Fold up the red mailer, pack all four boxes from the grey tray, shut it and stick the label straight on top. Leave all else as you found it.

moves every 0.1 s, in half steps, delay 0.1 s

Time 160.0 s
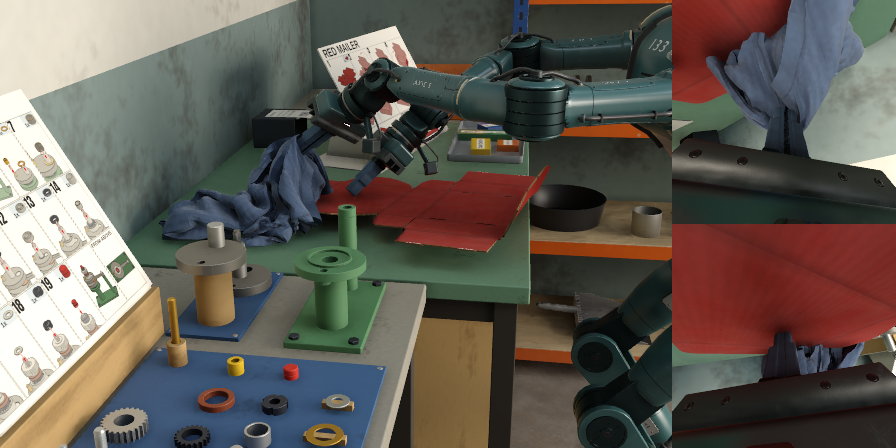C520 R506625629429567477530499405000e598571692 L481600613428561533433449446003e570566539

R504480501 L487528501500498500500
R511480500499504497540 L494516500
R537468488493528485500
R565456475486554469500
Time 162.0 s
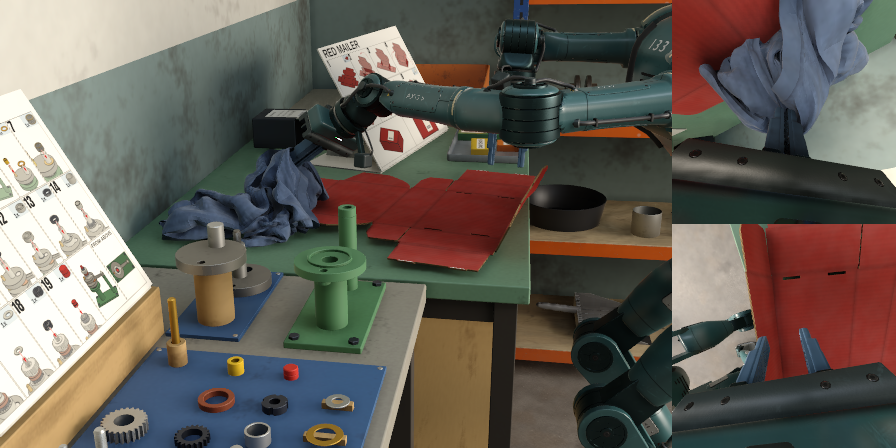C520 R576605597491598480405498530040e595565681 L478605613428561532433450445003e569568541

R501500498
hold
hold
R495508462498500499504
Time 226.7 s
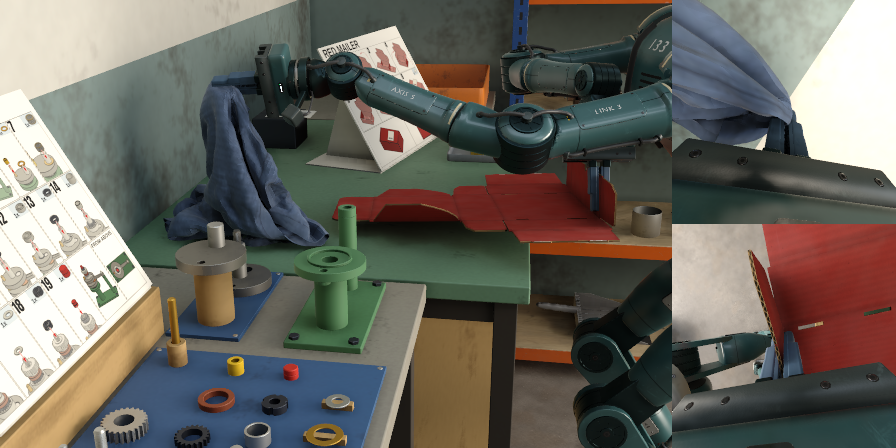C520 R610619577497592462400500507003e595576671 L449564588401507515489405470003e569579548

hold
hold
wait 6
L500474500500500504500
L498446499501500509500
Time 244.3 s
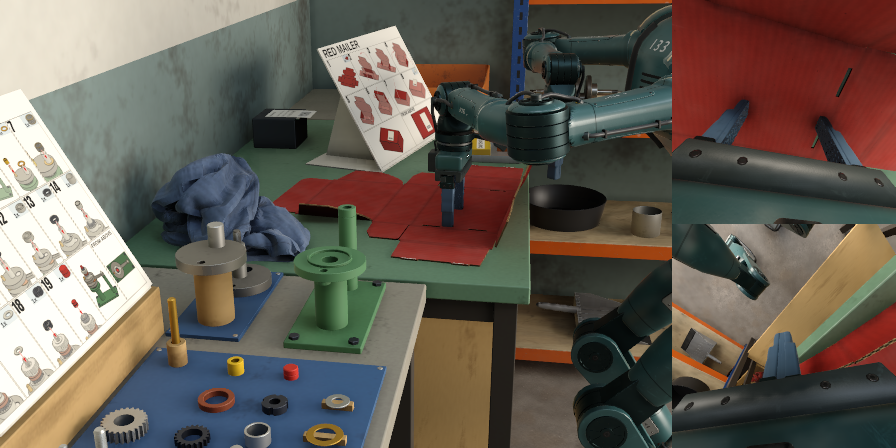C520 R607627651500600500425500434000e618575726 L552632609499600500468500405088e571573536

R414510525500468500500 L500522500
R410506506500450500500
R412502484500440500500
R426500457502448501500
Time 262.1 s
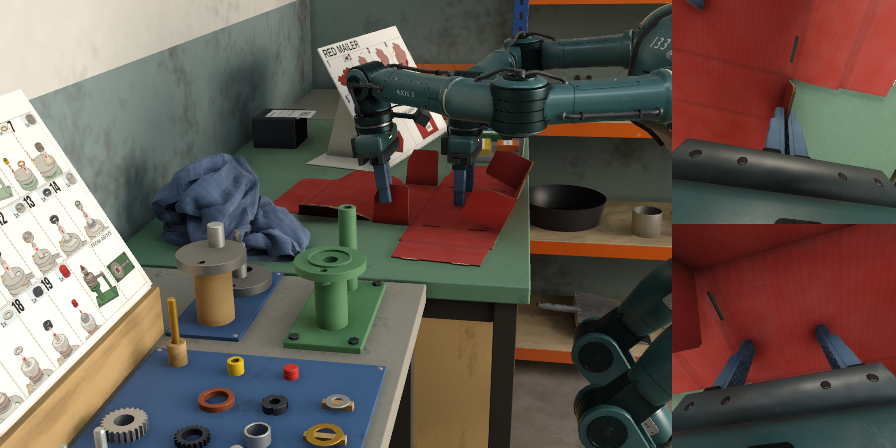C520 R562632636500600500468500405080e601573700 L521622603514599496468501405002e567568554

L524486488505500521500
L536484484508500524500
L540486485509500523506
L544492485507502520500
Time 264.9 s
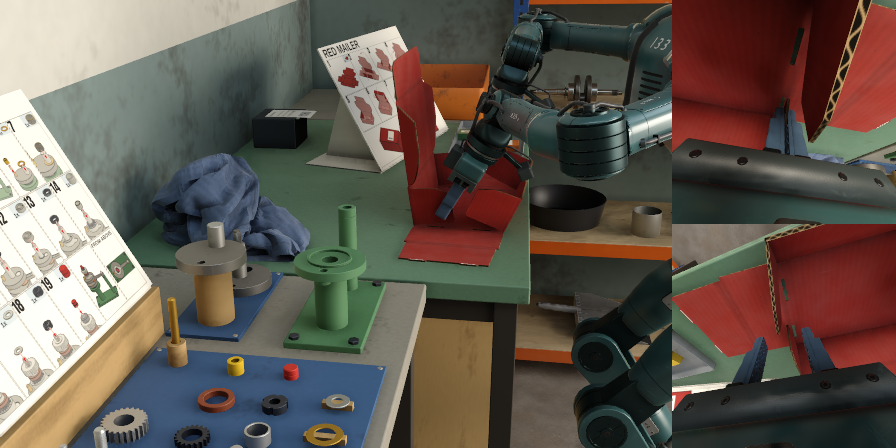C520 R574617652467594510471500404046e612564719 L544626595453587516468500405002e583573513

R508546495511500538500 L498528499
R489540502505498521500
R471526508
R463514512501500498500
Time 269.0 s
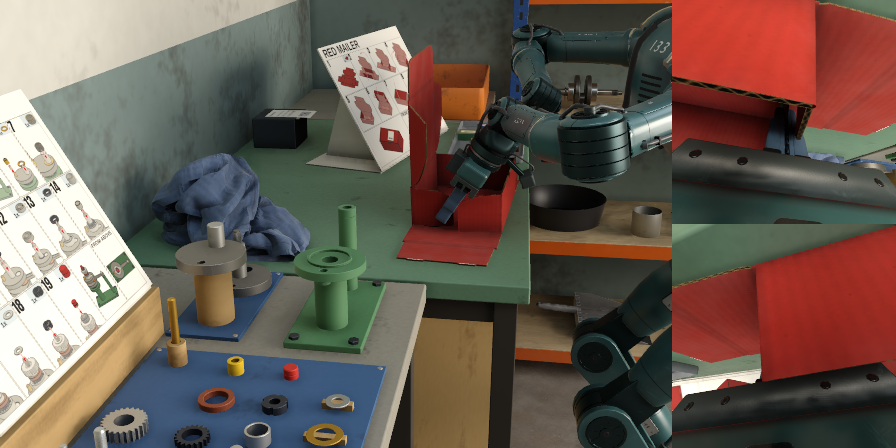C520 R567628652444581517471500404002e609570715 L544627595450585517467500406002e584573512

R496520499 L500494500498498493500
L502472501497498486500
L500442500493496478500
L503422497490498470500
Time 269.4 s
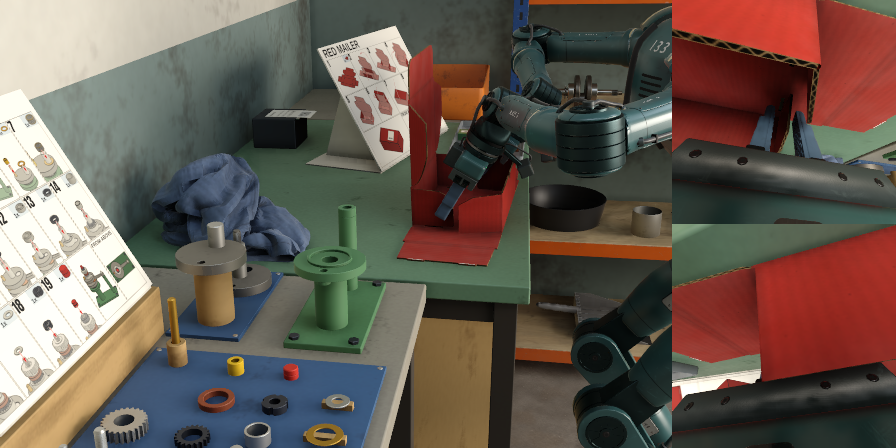C520 R567628651444581517471500404002e609570716 L545623595456589514469500405024e583571513

L505412493488506470500
L505408487486518475512e492452514
L504402478485534484500e500452506
L504398474485546488500e507452498
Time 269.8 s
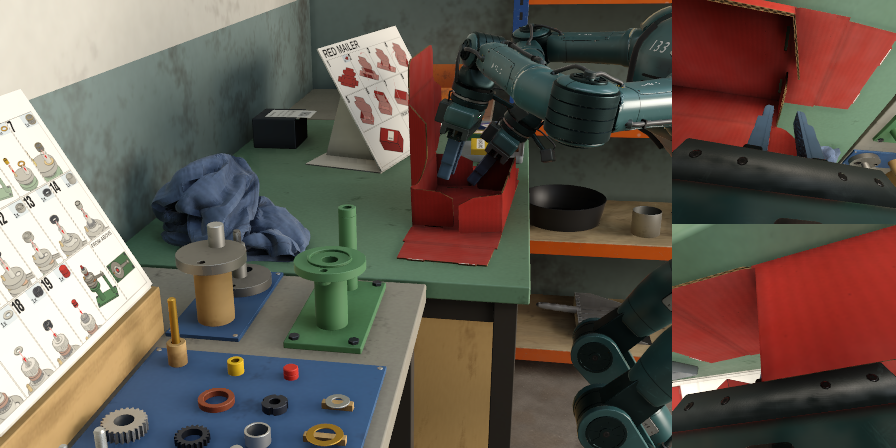C520 R567628651444581517471500404002e609570716 L546604593475597508461498408032e580562517

L503400469486550491500
L500404472486552491500
L486420482489554489500
L468442494493554489500
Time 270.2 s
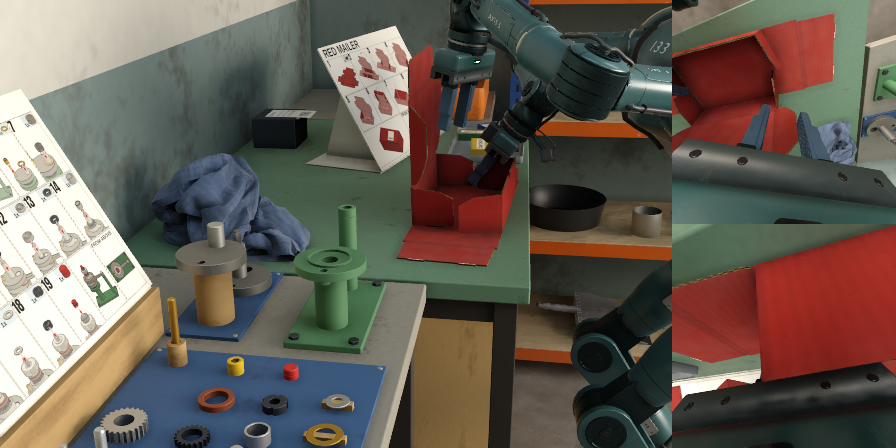C520 R567628651444581517471500404002e609570716 L546580587487599506426494433036e581551518

L447464505499558485500e483476540
L437484515502556484500e479474550
L455496513502536490500
hold
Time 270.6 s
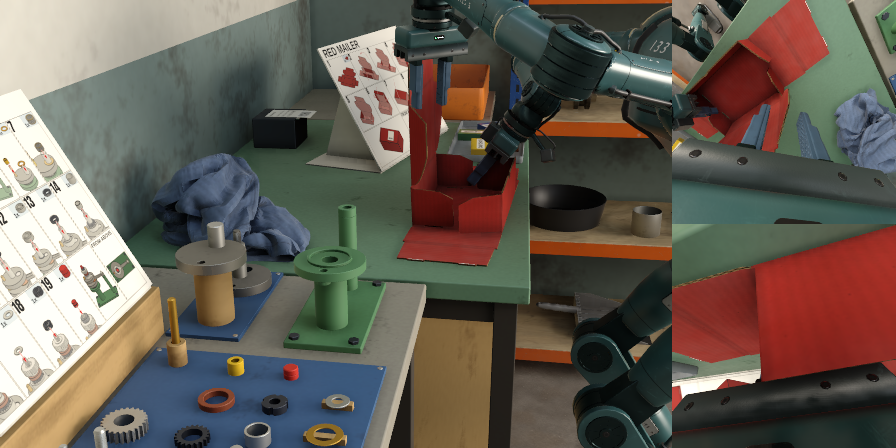C520 R567628651444581517471500404002e609570716 L536575588499600509407503463036e578548525

hold
hold
L496524500
L497546501
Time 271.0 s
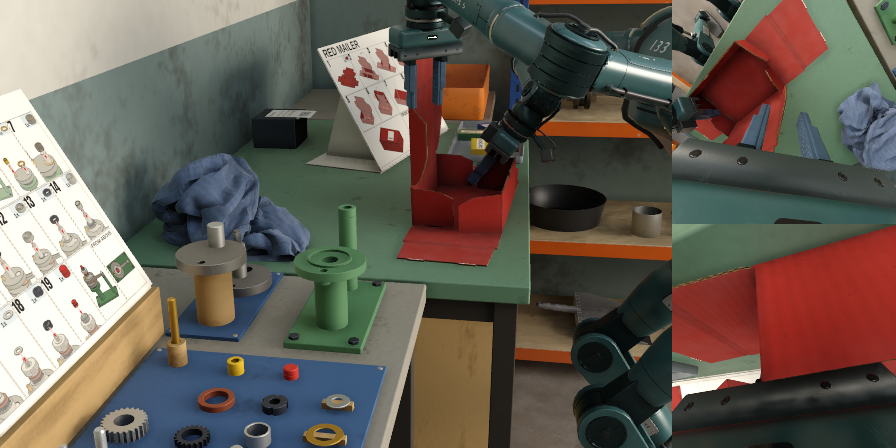C520 R567628651444581517471500404002e609570716 L536575588500600509406503465036e577547527

L497554501
L497550501500498500464
L498532499
hold
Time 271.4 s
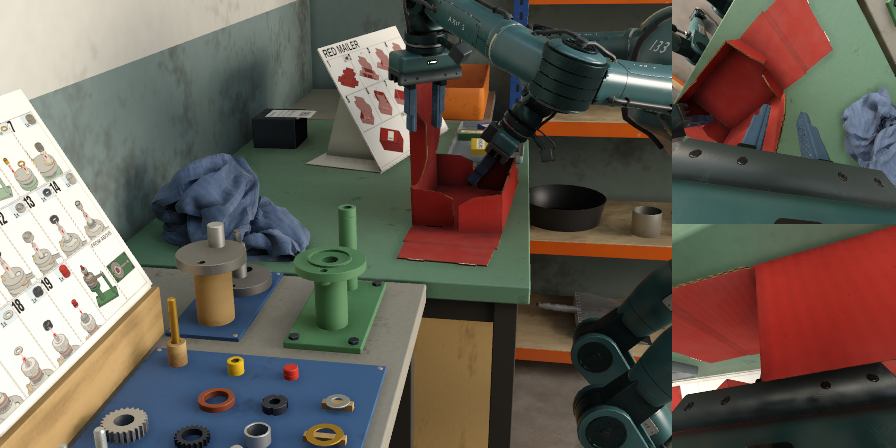C520 R567628651444581517471500404002e609570716 L536585589500600509407503465031e577552525

hold
hold
L497502501
L496502500500504500500
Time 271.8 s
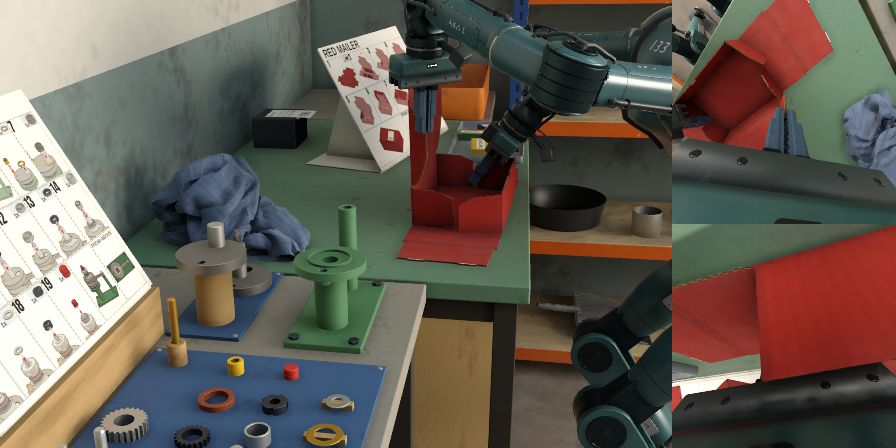C520 R567628651444581517471500404002e609570716 L536586588500600509407503465002e577553525

L487502499501524498500
L477502498501544498500
L472502500503554499500e494498515
L471504502502556501500
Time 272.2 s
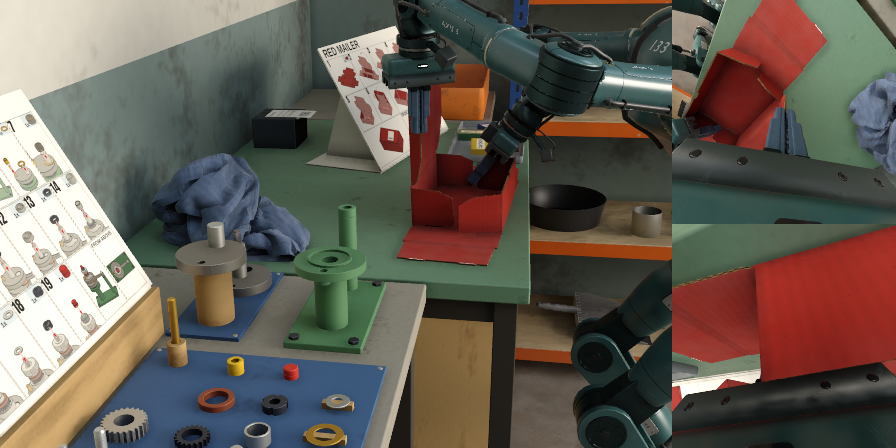C520 R567628651444581517471500404002e609570716 L533586588503600509401504485002e576553526

L473502505502558501500
L474504507502558501500
L473504509502558501500
L474504512503558499500
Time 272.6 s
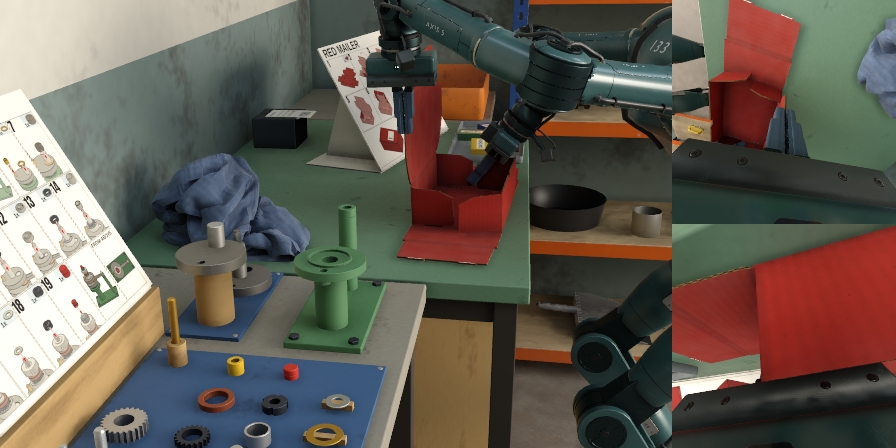C520 R567628651444581517471500404002e609570716 L527586588506599509404504527002e574553531

L475504514503556499500
L477504517503558499500e489494541
L478504519503558499500e494492538
L481502521502552501500
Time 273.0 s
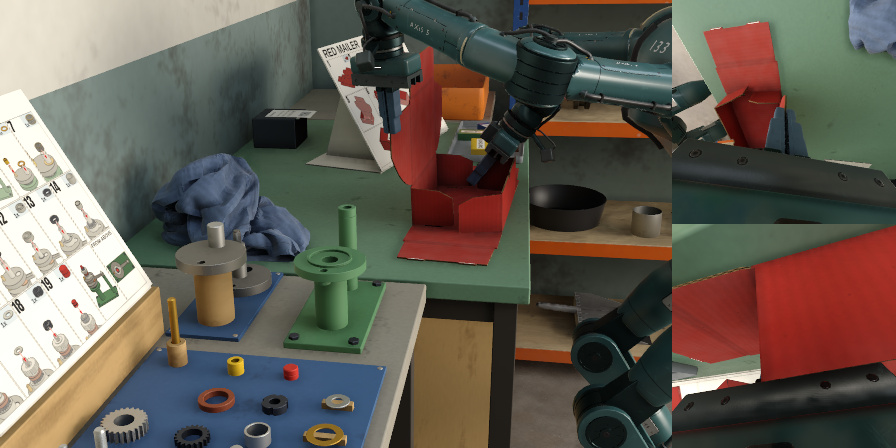C520 R567628651444581517471500404002e609570716 L522586591511599507423504564002e571553539

L489502513502534501500
L495502507
hold
hold
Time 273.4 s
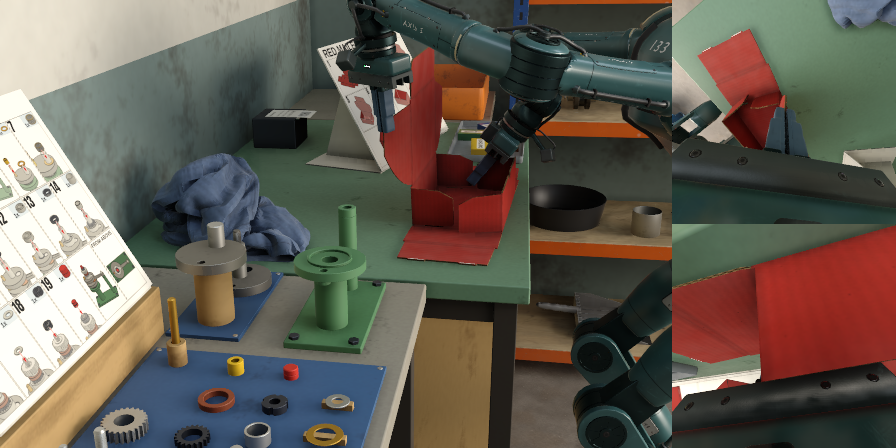C520 R567628651444581517471500404002e609570716 L520586592511599505437503578002e570552544

L491502512501526498500
L485502522503554499500
L485502529503564499500
L487504529503566499500
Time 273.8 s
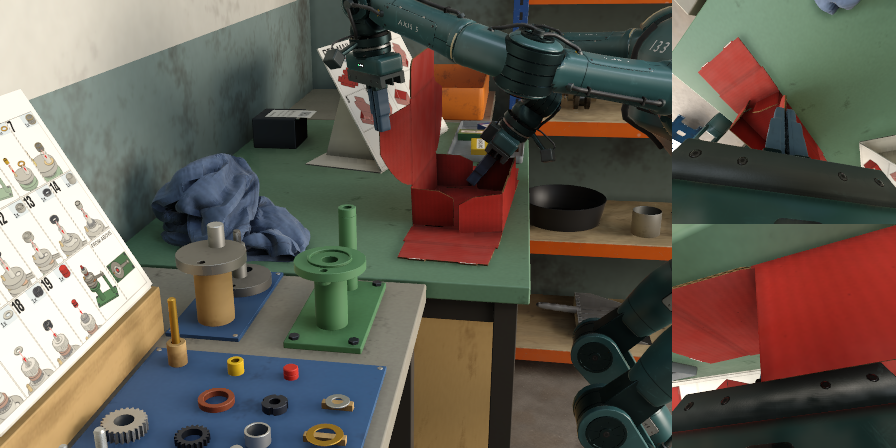C520 R567628651444581516472499404002e609570716 L519586595513599503459503591002e569552549

L491502531503566499500
L493502529503564499500
L496502526503560499500
L499502521502546501500
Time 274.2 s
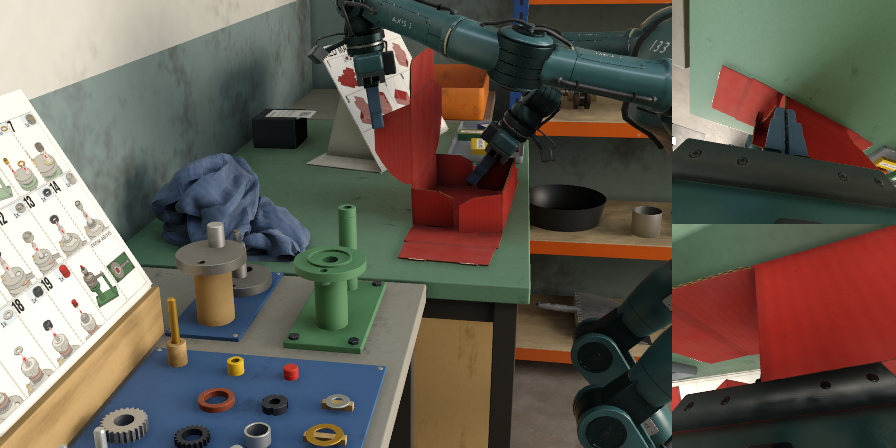C520 R567628651444581516472500404002e609570716 L517587602514599498506501600002e569551560

L499500497500498500500e503492493
L497500473499448502500
L501500464497424501500
L503500463498418499500
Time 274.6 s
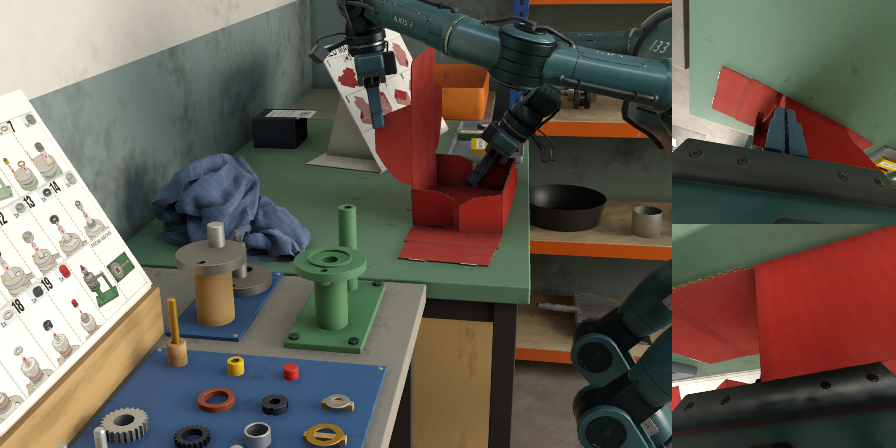C520 R567628651444581516472500404002e609570715 L518587600513599500493501600002e569551559

L509502465496418499500
L515502467496420499500e509504437
L519502473496422499500e513500438
L522500476496422499500
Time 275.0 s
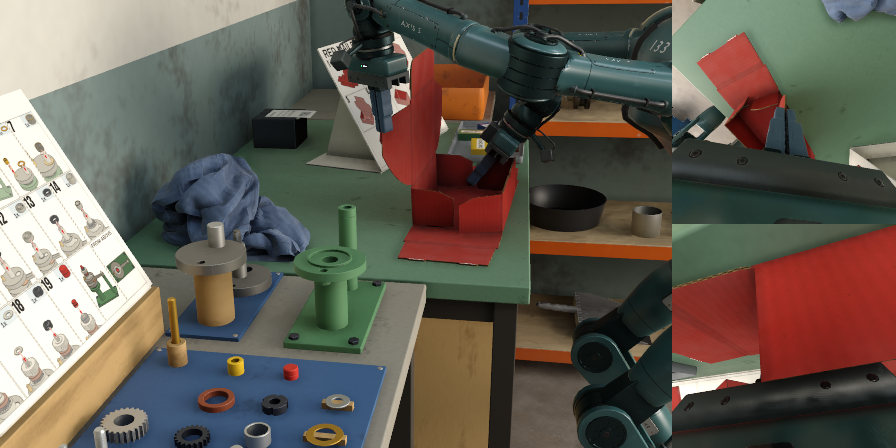C520 R567628651444581516472500404002e609570716 L520586592511599506438503578002e570552546

L524500481496424499500
L525502484498432499534
L514502490498458499500
L503502497
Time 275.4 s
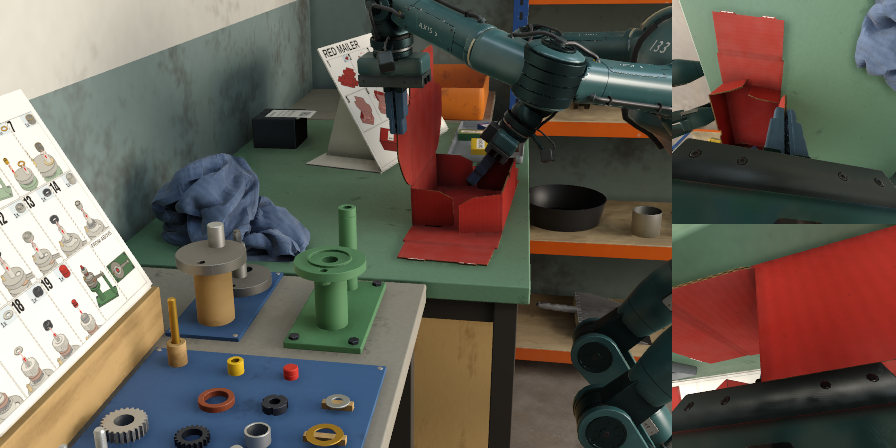C520 R567628651444581517471500404002e609570716 L526586588507599509407503537007e573553534

hold
hold
hold
hold
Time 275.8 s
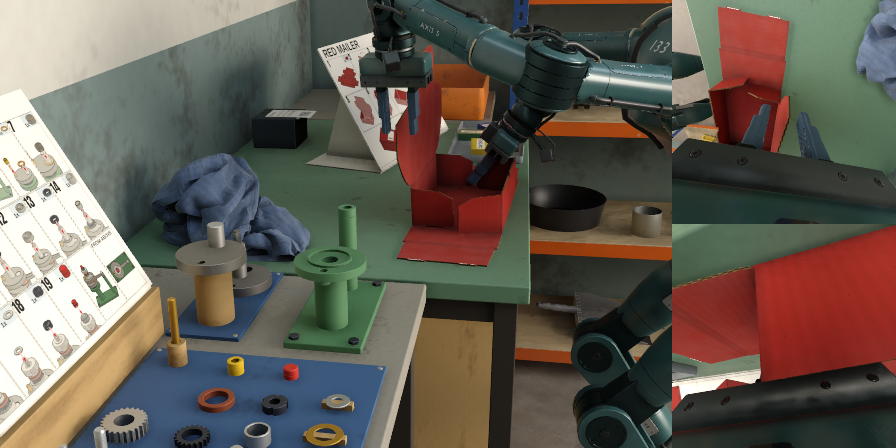C520 R567628651444581517471500404002e609570715 L526586588507599508406504535036e573553533

hold
L490506464500496500500
L485512428500488500500
L496530421498464499500e525512439
L511546438494438498464
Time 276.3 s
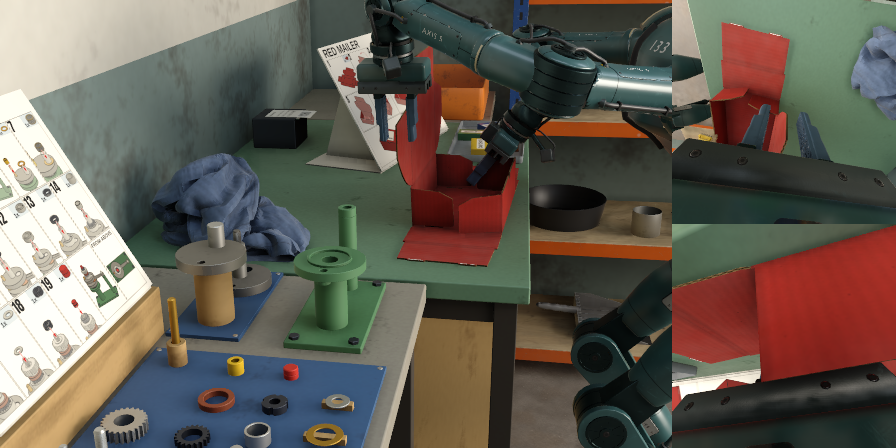C520 R567628651444581517471500404002e609570715 L524588578506599509404504528036e575554528

L522556446493420497500
L525560452493412497500
L527560452494410498500
L528562453494410500500e540516447
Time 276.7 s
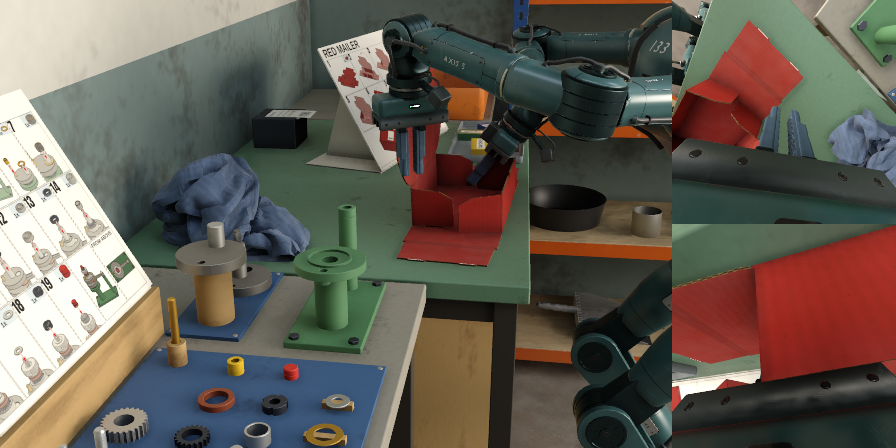C520 R567628651444581517472500404002e609570716 L530600567502600507405505468007e582559515

L528560453493410497500
L528560455493410497500
L525566456493416497500
L520566463494428498500
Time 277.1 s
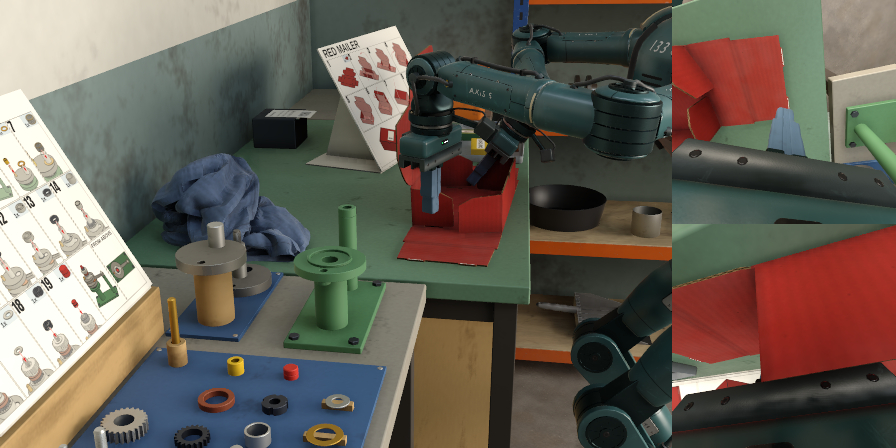C520 R567628651444581517472500404002e609570715 L536613557500600502445502416000e590563505

L511568476496454499500
L505566487498478499500
L500542496
L498514499
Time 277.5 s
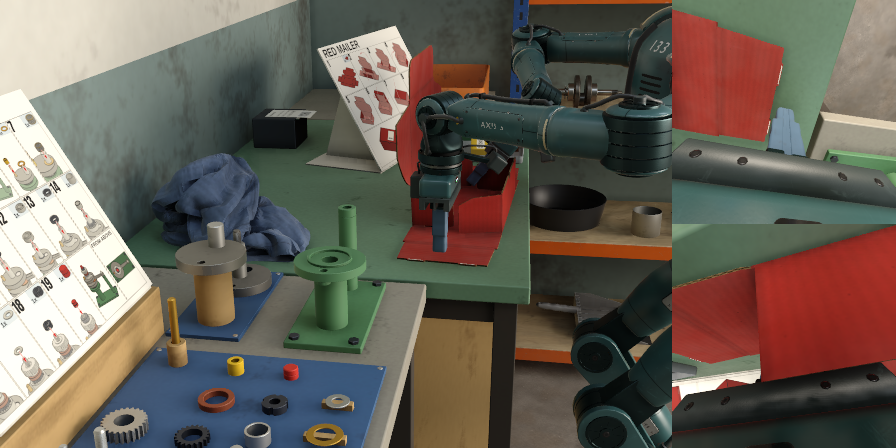C520 R567628651444581517472500404002e609570715 L539626552500600500472500404000e594568501

hold
hold
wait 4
R497518501 L499520502
R497516501 L501538503500498500500
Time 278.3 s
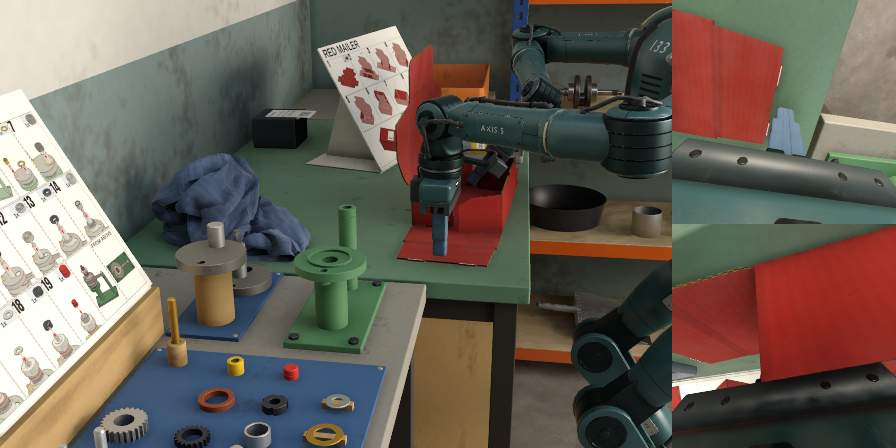C520 R567628651444581517472500404002e609570715 L539627552500600500472500404000e594568501

R497514501 L501536503
R497512501 L499518502
L500508504
L502506507
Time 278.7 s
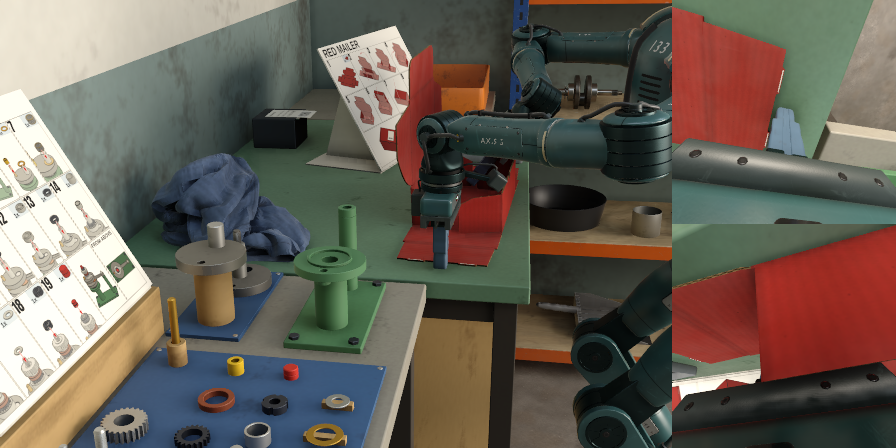C520 R567628651444581517472500404002e609570715 L539632552500600500473500404000e594570501

R497510501 L502506511
L501504513
L501494509e497490501
L500484504505500498500
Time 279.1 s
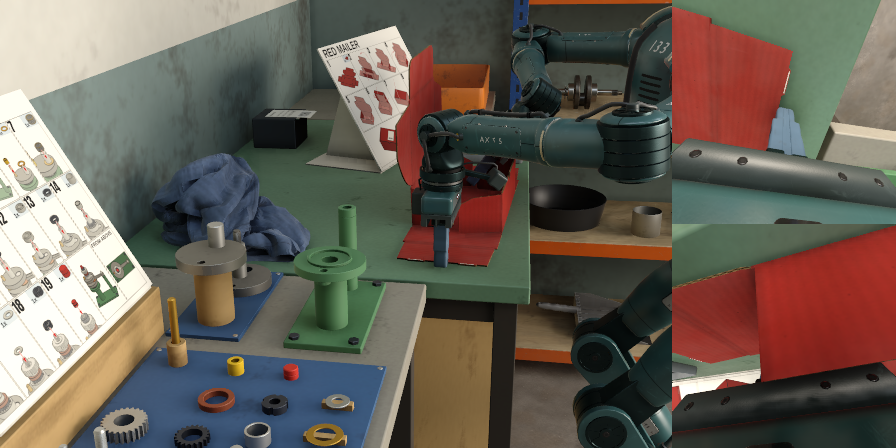C520 R567628651444581517472500404002e609570715 L540632554500600499473499404000e593570502

L502472507522500493500
L502468511541500488500
L505466521555500485500
L508466531560500482500
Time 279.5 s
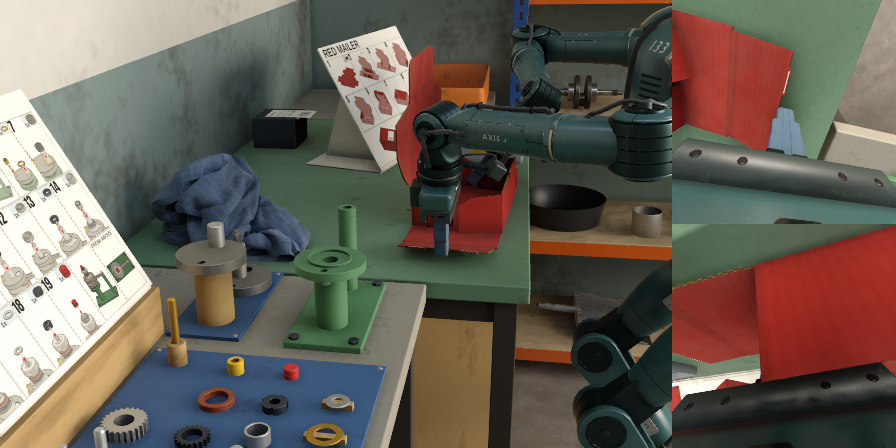C520 R567628651444581517472500404002e609570716 L540627555506598519473520406000e596569500

L511470545553502484500
L515478557543502488500
L518490565526502493500
L515496555510500497500
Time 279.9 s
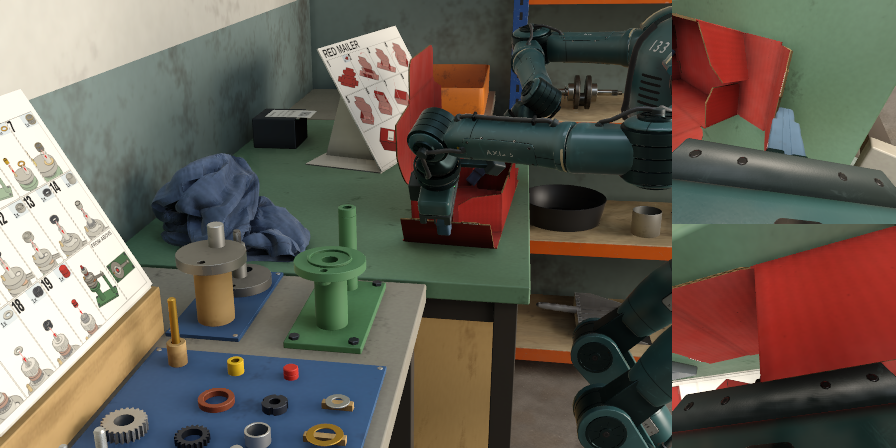C520 R567628652444581516472500404002e609570716 L542621564515585551476553419000e599571497

L512508537488500504500
L504522517467500509500
L500534500445500515500e467480526
L498538493431500519500
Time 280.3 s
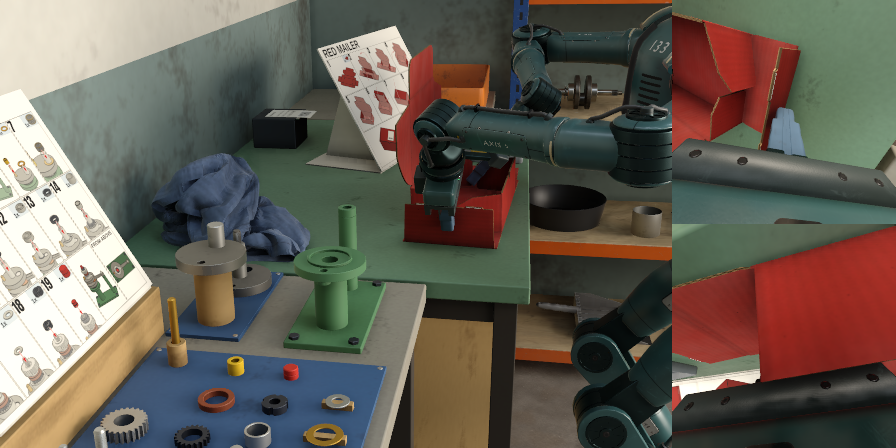C520 R567628652444581516472500404002e609570716 L544623570511592538475540412000e596571499

L498540495440500518500
L497538501458500514500
L500528506478500507500
L500516511
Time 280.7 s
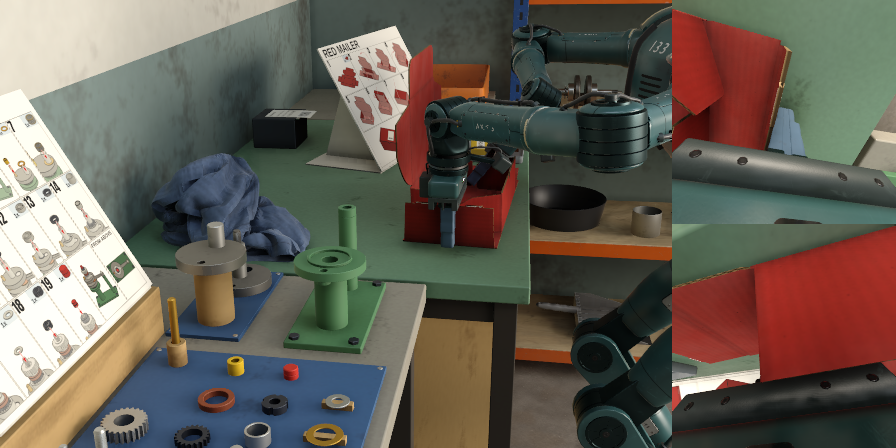C520 R567628652444581516472500404002e609570716 L544631570500600502472502404000e588568507

L502510511
L504508512
L503498508
L502488505
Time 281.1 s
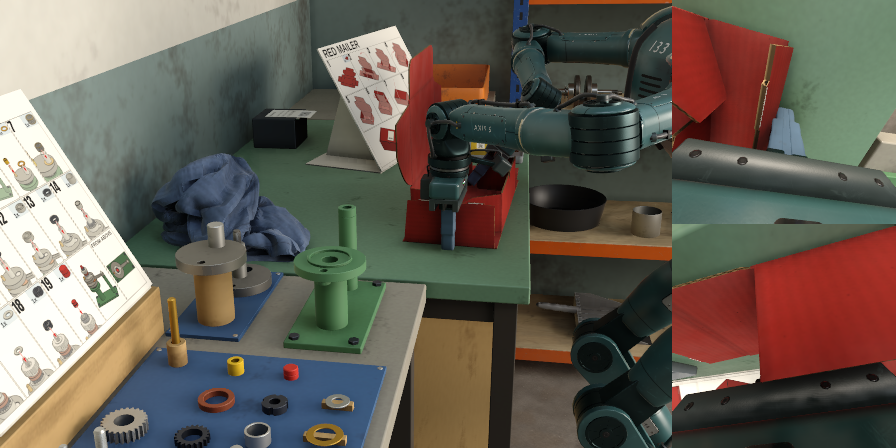C520 R567628652444581516472500404002e609570716 L545632571500600500472500404000e586569509

L502476507503500499500
L502468511507500498500
L504462519521500495500
L505460526536500490500
